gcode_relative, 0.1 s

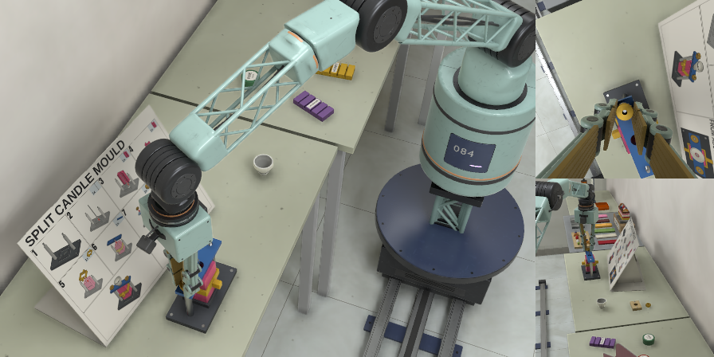R 936 -466 145, 0 0 -100, -48 -88 0, 26. Base. Camera 1635 -7 1419, -61 -24 -76, -37 93 0

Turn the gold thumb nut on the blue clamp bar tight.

G91 G1 X0.0 Y0.0 Z0.0 A0.0 B0.0 C-8.6 S14.2
